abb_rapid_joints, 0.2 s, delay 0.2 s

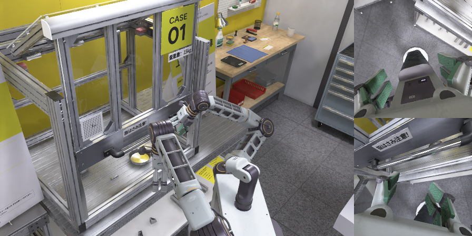R joints 76 133 -29 132 -60 88 -94, 285 -484 533, 52 -12 -85, -83 -31 -46, 74. L joints 154 15 -103 86 -29 101 -111, 350 -43 624, 0 0 -100, 0 -100 0, 112. Torso joints 344. Camera 353 877 1555, -5 -82 -57, -100 2 5
T_ROB_R: MoveAbsJ [75.6,133.3,-28.6,131.7,-59.6,88.2,-94.1], vmax, fine, tool0;
T_ROB_R: g_MoveTo 73.9;
T_ROB_L: MoveAbsJ [154.3,14.9,-103.3,85.9,-28.9,100.9,-110.6], vmax, fine, tool0;
T_ROB_L: g_MoveTo 112.0;
Set_torso [344.3];

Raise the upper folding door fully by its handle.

T_ROB_R: MoveAbsJ [87.5,134.3,-41.9,137.8,-77.9,85.7,-69.0], vmax, fine, tool0;
T_ROB_L: MoveAbsJ [154.4,14.9,-103.3,85.7,-28.8,101.1,-110.7], vmax, fine, tool0;
Set_torso [343.1];
